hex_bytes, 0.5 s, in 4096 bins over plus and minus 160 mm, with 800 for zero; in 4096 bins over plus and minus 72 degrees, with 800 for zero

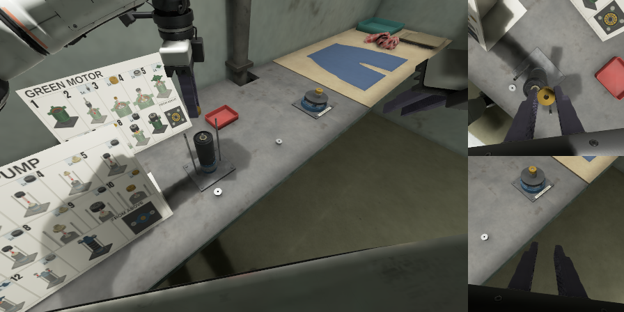R 386 246 331, 14 82 55, 97 1 -26, 28. L -106 279 375, 0 100 0, -6 0 100, 29. Base. Camera 528, 0 79 61, 100 0 0

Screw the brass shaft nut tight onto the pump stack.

800800800800800800C7B7AB73291B800800800FFB800800800
